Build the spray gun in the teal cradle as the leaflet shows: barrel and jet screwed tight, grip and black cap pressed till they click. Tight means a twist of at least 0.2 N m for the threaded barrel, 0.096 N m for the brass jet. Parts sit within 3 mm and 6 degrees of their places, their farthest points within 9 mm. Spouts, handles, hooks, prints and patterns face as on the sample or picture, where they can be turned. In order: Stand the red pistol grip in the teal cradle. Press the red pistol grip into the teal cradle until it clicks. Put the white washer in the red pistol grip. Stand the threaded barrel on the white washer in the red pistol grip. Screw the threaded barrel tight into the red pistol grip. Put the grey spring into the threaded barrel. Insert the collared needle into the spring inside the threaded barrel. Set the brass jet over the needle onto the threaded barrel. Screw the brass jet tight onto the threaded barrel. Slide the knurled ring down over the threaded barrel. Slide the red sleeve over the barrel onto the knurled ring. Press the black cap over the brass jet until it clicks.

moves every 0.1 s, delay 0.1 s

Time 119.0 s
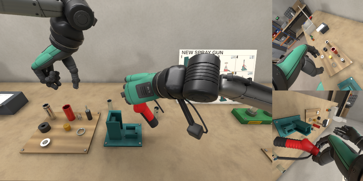C537 R498553330501537593403524492028t517524624i524569625m507565625r490543555l478542551e601546278 L448547329500600500600500490046t515484624i524423625m506423625r490460566l478461560e409493271 E500522

R461501492520505501500
R464511495513503501500
R474518498507501500500
R487520500503500500500
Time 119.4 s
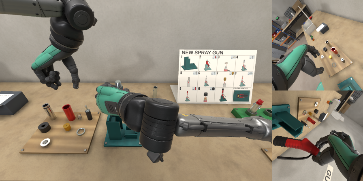C537 R484556328505518598403524501028t517524624i524569625m507565625r490543555l478542551e586554285 L448548329500600500600500490046t515484624i524423625m506423625r490460566l478461560e409493271 E500522

R496516500
hold
R500501499
Rt500525492m499487495
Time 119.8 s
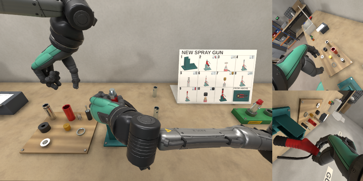C537 R482561328505517598403524501028t517524624i524569625m507565625r490543555l478542551e585557284 L448547329500600500599500490046t515484624i524423625m506423625r490460566l478461560e409493271 E500522

hold
R500502499
R500507498
R500512498499501500500e501503499
